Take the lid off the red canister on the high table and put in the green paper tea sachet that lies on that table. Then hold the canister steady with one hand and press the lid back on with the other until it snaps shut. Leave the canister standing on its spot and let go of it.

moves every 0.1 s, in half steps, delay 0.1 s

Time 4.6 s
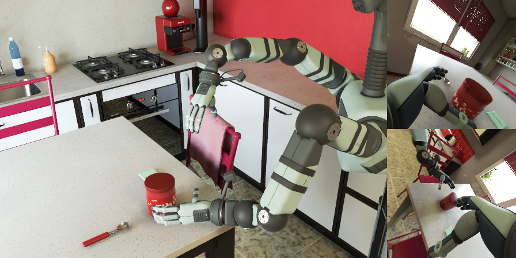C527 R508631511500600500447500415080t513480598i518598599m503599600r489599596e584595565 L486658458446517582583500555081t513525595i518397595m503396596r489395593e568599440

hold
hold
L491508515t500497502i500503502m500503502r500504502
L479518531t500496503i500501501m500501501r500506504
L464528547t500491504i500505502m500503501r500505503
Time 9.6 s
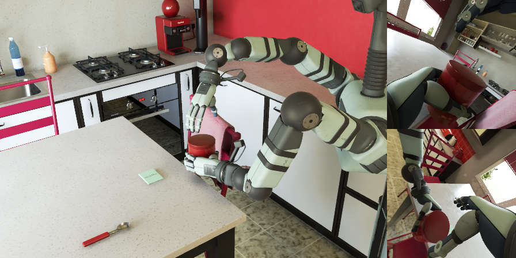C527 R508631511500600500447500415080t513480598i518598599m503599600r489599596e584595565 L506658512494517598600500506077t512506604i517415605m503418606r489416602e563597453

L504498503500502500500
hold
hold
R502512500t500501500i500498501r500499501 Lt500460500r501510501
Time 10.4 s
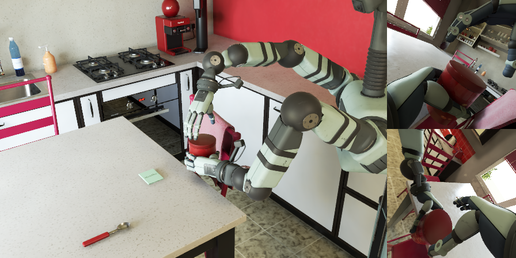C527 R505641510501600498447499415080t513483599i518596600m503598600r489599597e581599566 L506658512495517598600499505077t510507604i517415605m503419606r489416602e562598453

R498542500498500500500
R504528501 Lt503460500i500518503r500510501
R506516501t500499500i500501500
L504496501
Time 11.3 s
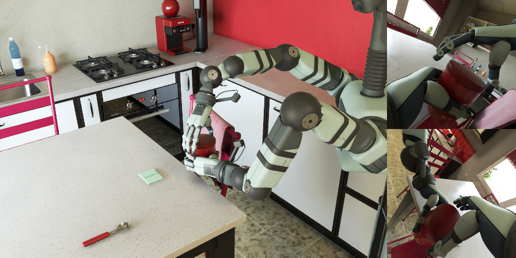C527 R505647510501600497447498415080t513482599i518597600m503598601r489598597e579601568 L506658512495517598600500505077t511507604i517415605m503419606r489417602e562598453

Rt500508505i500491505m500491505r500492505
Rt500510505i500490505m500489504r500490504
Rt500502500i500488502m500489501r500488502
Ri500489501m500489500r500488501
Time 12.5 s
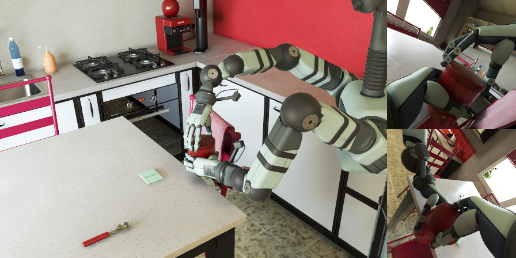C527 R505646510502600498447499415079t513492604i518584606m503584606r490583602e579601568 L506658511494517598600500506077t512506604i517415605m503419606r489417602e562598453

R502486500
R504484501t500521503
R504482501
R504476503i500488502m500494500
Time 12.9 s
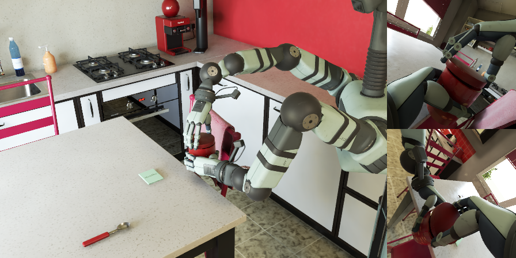C527 R504643510501600497447498415078t513494605i518585605m503585606r490583602e580601567 L506658512495517598600500506077t512507604i517415605m503419606r489417602e562598453

R506472503
R506474503 L504498501
R506478503
R506486503
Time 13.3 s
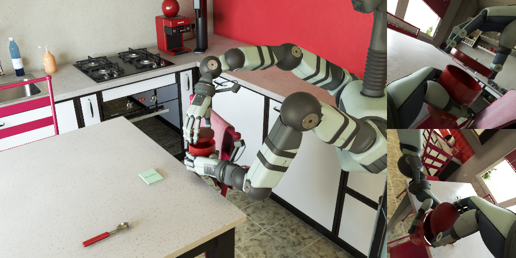C527 R504638510501600497447498415078t513494605i518585605m503585606r490583602e580600565 L506658512494517598600500506077t512507604i517415605m503419606r489417602e562598453

hold
hold
Rt500518503i499488503
R505496505 L502498500t500461500i500518503r501510501
R506484511 L494498489500494500500
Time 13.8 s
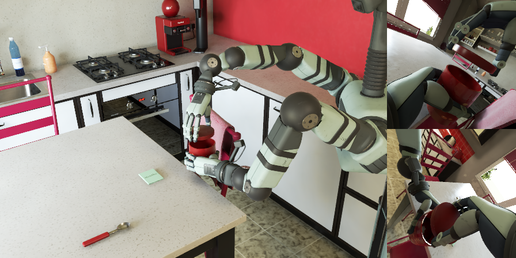C527 R504638510501600497447498415079t512494605i518586605m503585606r490583602e581600565 L506658512494517598600500506077t512507604i517415605m503419606r489417602e562598453

R509470522e502498498 L482498473500488500500
R513456543 L465500452500480500500
R518448562 L452502435500474500500
R523452585 L442504424498470500500
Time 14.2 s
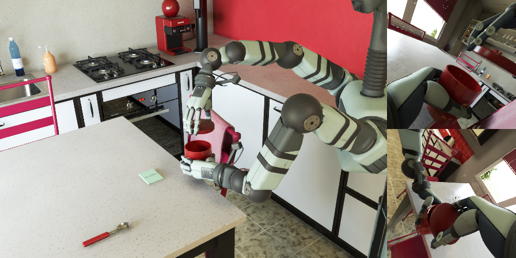C527 R506629518501600497447498415079t512493604i518585606m503585606r490583602e583595570 L498658502481517597598500519077t512507604i517415605m503419606r489417602e563599450

R527462598 L436504419498466500500
R526472604 L433504414500464502500
R525482595t501518503m501495501 L435506416500464502500
R518488574 L442510424500468500500
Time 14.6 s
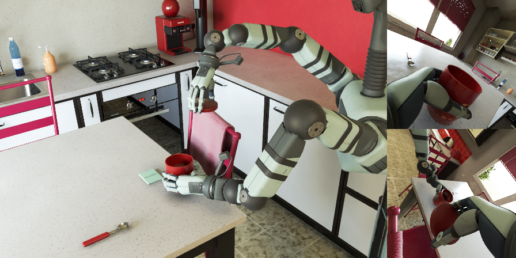C527 R510624536501600497447498415079t512493604i518585606m503585606r490583602e588588586 L484660487461517591592500539077t511507604i517415605m503419606r489417602e563601446

R514492549 L455514440500474500500
R510496524 L470520459500482500500e485522504
L485522477500490500500
R504498503 L495520491i499517502
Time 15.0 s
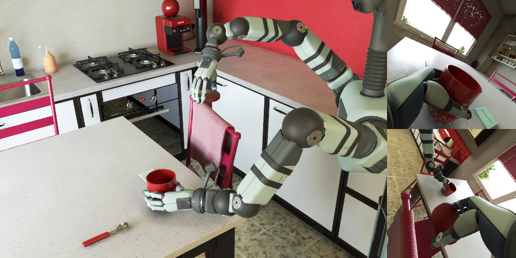C527 R512623544501600497447498415079t512493604i518585606m503584606r490583602e590587591 L474665474447517583584500554077t511507604i517415605m503419606r489417602e561605446

L502516498
L506508503
L506506503
L504504503498498500500
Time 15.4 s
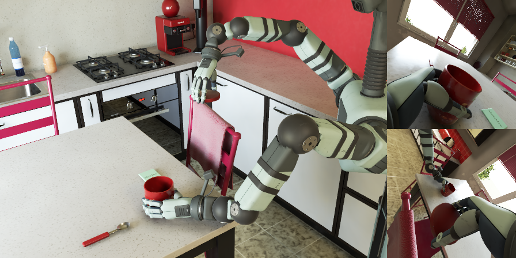C527 R512623544501600497447498415079t512493604i518585606m503584606r490583602e590587591 L474667474446517583584500554076t512506604i517416605m503418606r489417602e560608445

hold
hold
Rt502517503i498487502m500495500
hold
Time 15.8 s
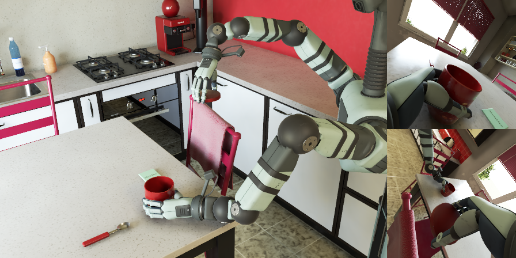C527 R512623544501600497447498415079t512493604i518585606m503584606r490583602e590587590 L474667474446517582583501555076t513506604i517416605m503419606r489417602e560608445

hold
hold
R502498500
hold
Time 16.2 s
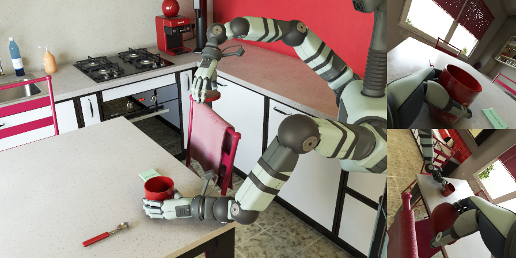C527 R512623544501600497447498415078t514493604i517584606m503584606r490583602e590587590 L474667474446517582583501555076t513506604i517416605m503419606r489417602e560608445

Lt499462500i500515503m500514500
hold
Rt499517503 Lt499481502i500508502m500507500r500505501
Lt500499500i500501500m500500499r499500500
Lt500501500i500501500m500499500r500499500
Li499500500m500499500r500499500
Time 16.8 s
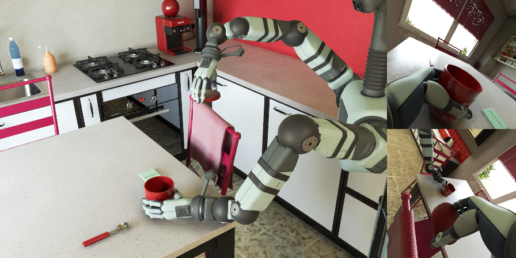C527 R511623544501600497447498415079t513492604i517584606m503584606r490583602e590587590 L474667474445517582583501555080t513508604i517414605m503418606r489416602e560608446

L504502503i499500500m500499500r500499500
Lt500498500i499499500m500499500r500499500
Lt499501499i500497499m500495500r500495500
Lt499506497i500493497m500489498r500490498
Lt499509495i501490495m500489496r500490497
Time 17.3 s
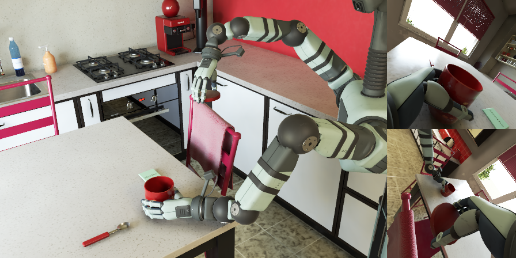C527 R511623544501600497447498415079t513492604i517584606m503584606r490583602e590587590 L474668474446518582583500555081t513510603i517411604m503414606r489412602e560608446

Lt500506497i501493496
R506498503t499517503i500488503 Lt500502499i501498499
Lt501500500
hold
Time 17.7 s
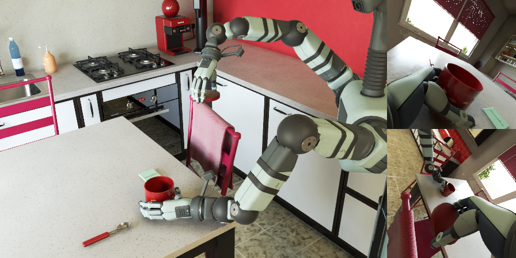C527 R511623544501600497447498415079t512493604i517585606m503584606r490583602e590587590 L474668474446518582583500555081t513517600i518404600m503404602r489404599e560608446

hold
L509494495t499500500
L517488481t499500500
L527476470
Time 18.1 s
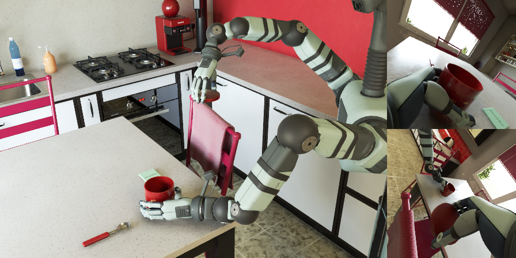C527 R511623544501600497447498415079t511493604i518585606m503584606r490583602e590587590 L475667473446518582583500555081t513517600i518405601m503404602r489404599e561607444

L532462463496502497500
L528446480489502492500
Rt501516503m501494501 L514430514480502487500
L496420552473502481500
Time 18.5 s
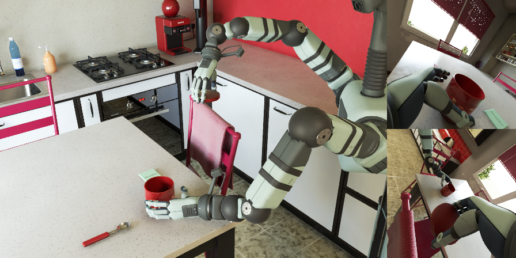C527 R511622544501600497447498415079t511493604i518585606m503584606r490583602e590587590 L480659467447524581584500555081t512517600i518405601m503404602r489404599e568595445

L481414578467500478500
L475428589463498478500e531434631
L475452591461500475500e519462629
L473490591461500475500e499494617
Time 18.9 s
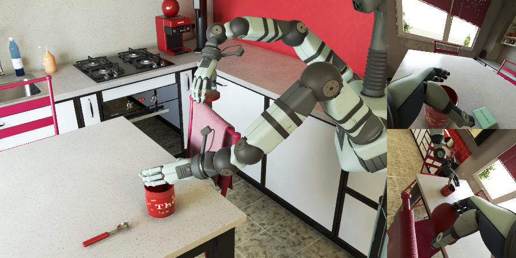C527 R511623545501600497447498415079t512492604i518584606m504584607r490583602e590587590 L476645483453551572584500555081t512517600i518405601m503404602r489404599e575580470

L473528589463500476500e480520608
L474556587465500478500
L476564585467500478500
Rt502516503m500495500 L482558572473500481500
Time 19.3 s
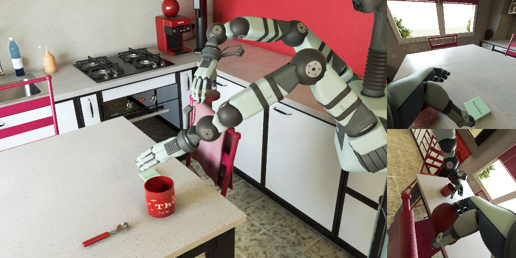C527 R511623544501600497447498415079t512492604i518584606m504584607r490583602e590587590 L470653500464575555584500554081t512517600i518405601m503404602r489404599e571586491

L487542553480500487500
L495522528487500494500
L500508510
hold
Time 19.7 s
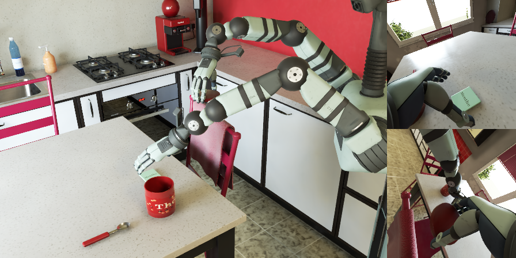C527 R511623545501600497447498415079t513492604i518584606m503584606r490583602e590587590 L468661509471585544584500555081t512517600i518405601m503404602r489404599e568591498

hold
L502498500
hold
hold
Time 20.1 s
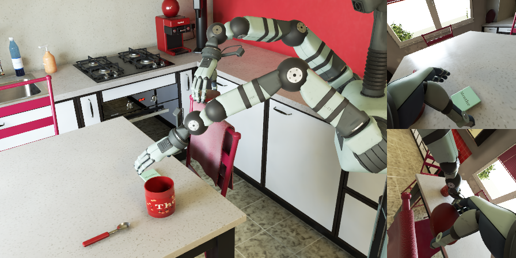C527 R511623544501600497447498415079t513492604i518584606m503584606r490583602e590587590 L467661509471585544584500555081t512517600i518405601m503404602r489404599e568591498

L502498498
hold
hold
hold
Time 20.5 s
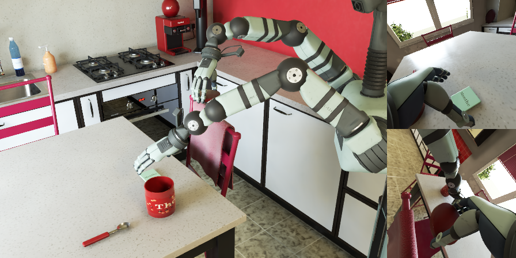C527 R511623544501600497447498415079t513492604i518584606m503584606r490583602e590587590 L467661509471585544584500555081t512517600i518405601m503404602r489404599e568592498

hold
Lm500501500
Lt500499501i498502501m500514501r500506501
Lt500496502i496504502m500540493r500533500
Lt500494503i495506503m501552474r501558480
Rt499517503i499487502 Lm502543462r502554459
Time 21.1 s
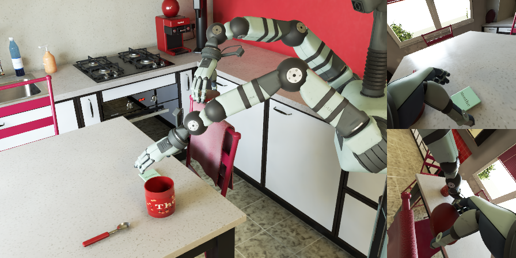C527 R511623544501600497447498415079t513492604i518584606m503584606r490583602e590587590 L467661509471585544584500555077t512514601i514408602m503442595r490436599e568592498

Lm502522468r501530460
Lr500508477
Lr501501493
Lm500500498r501500495
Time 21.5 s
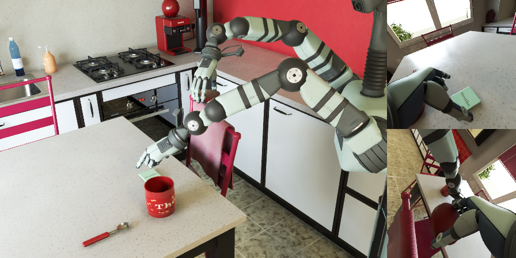C527 R511623544501600497447498415078t512492604i517583606m503584606r490583602e590587590 L467661509471585544584500555061t512511603i513411604m505463564r491467560e568592498

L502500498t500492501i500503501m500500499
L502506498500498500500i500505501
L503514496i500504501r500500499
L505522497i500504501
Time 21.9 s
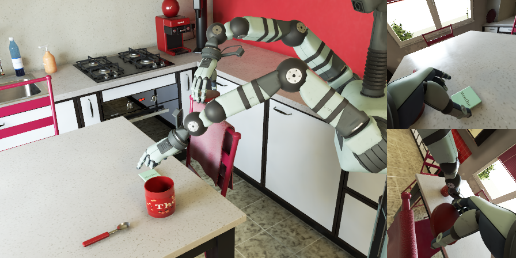C527 R511623544501600497447498415079t512492604i517583606m503584606r490583602e590587590 L467663509471585544583500555051t513503604i513415605m505463563r492466556e568592498

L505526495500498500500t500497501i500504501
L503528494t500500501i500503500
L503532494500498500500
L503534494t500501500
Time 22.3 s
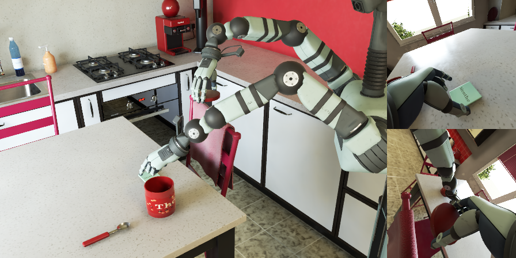C527 R511623544501600497447498415079t512492604i517583606m503584606r490583602e590587590 L467669508470585544583500556049t513503605i513419605m505463563r492466556e566595498

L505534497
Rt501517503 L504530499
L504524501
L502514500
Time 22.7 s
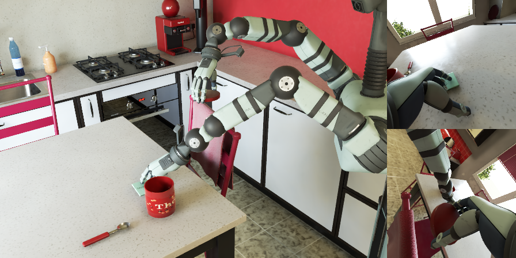C527 R512622544501600497447498415078t512492604i517583606m503584606r490583602e590587590 L467675507469585544583501556049t513503605i514418605m505463563r492466556e564597498

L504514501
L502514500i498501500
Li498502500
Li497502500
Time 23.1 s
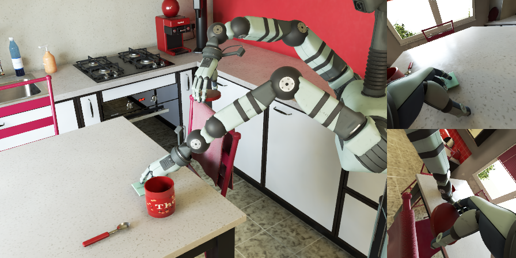C527 R512622545501600497447498415078t512492604i517583606m503584606r490583602e590587590 L468675507468584543583502556050t513503605i514418605m505463563r492466556e563598499

hold
L500506500499500494500t500502500i497500501
L498492500497502493500i497500501
L494478497491504490500i497500500
L487460494484508487500
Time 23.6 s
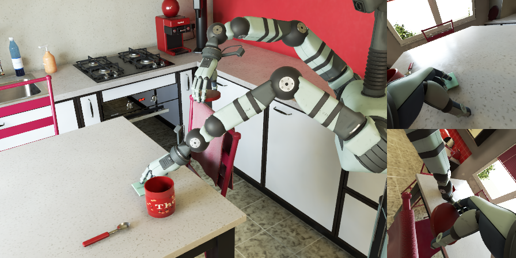C527 R511623545501600497447498415078t512492604i517583606m503584606r490583602e590587590 L467674507471586542583501556052t512505605i512417606m505463563r492466556e564598499

L481450491472512483500i501500500
L476452488461516479500
L473462490457520479500
L471470491459520479500
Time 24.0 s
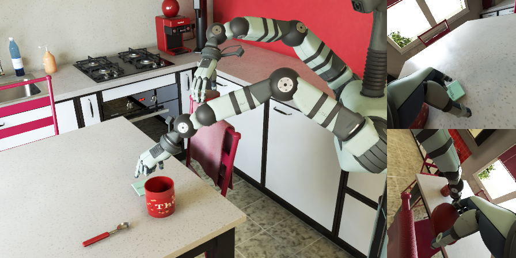C527 R512622544501600497447498415078t512492604i517583606m503584606r490583602e590587590 L462665505486596523588502547050t512505605i512420606m505463563r492466556e561602499

L475478492464514482500
L485484493474510486500
L495488495485506491500
hold
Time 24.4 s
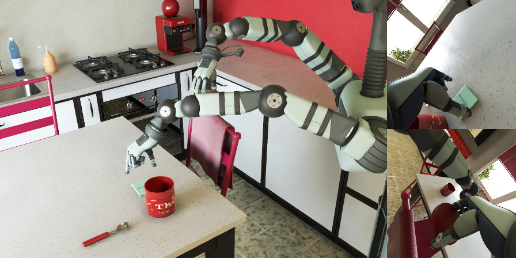C527 R511623544501600497447498415078t512492604i517583606m503584606r490583602e590587590 L457662503500600501593500538050t512505605i512420606m505463563r492466556e555613496

L506496499
hold
hold
hold
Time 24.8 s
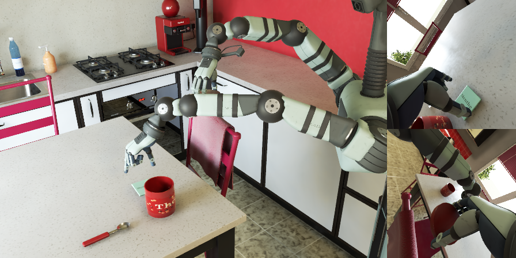C527 R512622544501600497447498415078t512492604i517583606m503584606r490583602e590587590 L457661503500600500593500537050t512505605i512420606m505463563r492466556e555613496

hold
L507500497
L509500497
hold
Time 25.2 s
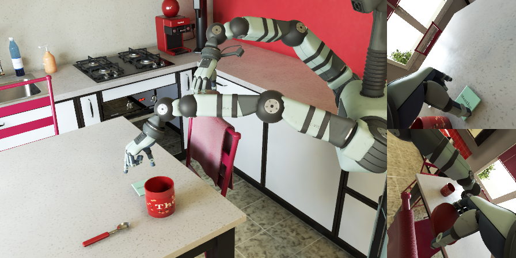C527 R511623544501600497447498415078t512492604i517583606m503584606r490583602e590587590 L457661502500600500593500537050t512505605i512420606m505463563r492466556e555613496

hold
hold
L506504499t500499500i500496499
L506510499500502500500i500498499
